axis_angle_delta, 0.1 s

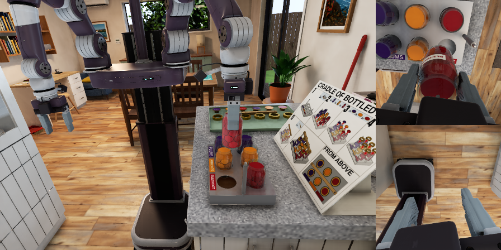R 358 -236 174, -1 0 -100, 19 -98 0, 67. L 477 386 242, -1 1 -100, 99 -11 -1, 57. Base. Camera 1000 312 480, -90 -9 -43, -7 100 -6

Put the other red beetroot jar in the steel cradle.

right position: 0.0 0.0 0.0; rotation: 0.97 0.22 -0.09 0.1
left position: 2.4 -1.6 -1.8; rotation: -0.03 -0.24 0.97 2.6; gripper: 4.7
base: 0.0 0.0 0.0
